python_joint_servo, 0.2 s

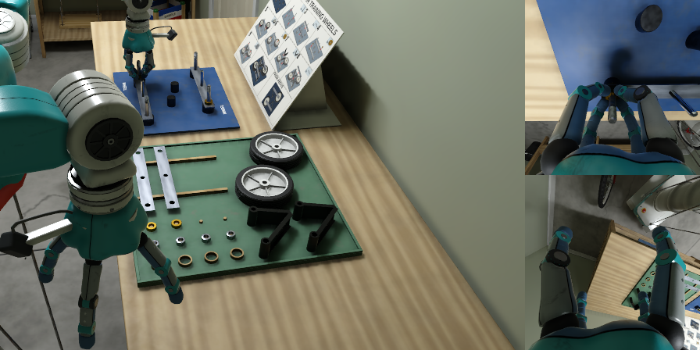R joints 134 57 -115 89 -46 83 130, 460 -210 1175, -1 0 -100, -7 100 0, 126, tips 0 -73 123, 72 0 123, 0 72 123, -72 0 123. L joints 75 129 -120 91 -64 54 -56, 133 727 900, 0 0 -100, 95 -32 0, 15, tips 0 12 123, 13 0 123, 0 -16 123, -16 0 123. Torso joints 443. Base. Camera 666 -617 1677, -10 79 -61, 98 19 9
right.servo_j([2.345, 0.997, -2.015, 1.562, -0.801, 1.454, 2.265])
right.gripper.move(0.126)
right.move_thumb(0.000, -0.073, 0.123)
right.move_index(0.072, 0.000, 0.123)
right.move_middle(0.000, 0.072, 0.123)
right.move_ring(-0.072, 0.000, 0.123)
left.servo_j([1.311, 2.246, -2.094, 1.596, -1.113, 0.937, -0.974])
left.gripper.move(0.015)
left.move_thumb(0.000, 0.012, 0.123)
left.move_index(0.013, 0.000, 0.123)
left.move_middle(0.000, -0.016, 0.123)
left.move_ring(-0.016, 0.000, 0.123)
torso.move(0.443)
base.move(0.000, 0.000, 0.000)

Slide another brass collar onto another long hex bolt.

left.servo_j([1.310, 2.233, -2.115, 1.592, -1.104, 0.914, -0.979])
left.gripper.move(0.000)
left.move_thumb(-0.001, 0.004, 0.120)
left.move_index(0.004, -0.004, 0.118)
left.move_middle(-0.004, 0.002, 0.113)
left.move_ring(0.002, -0.003, 0.113)
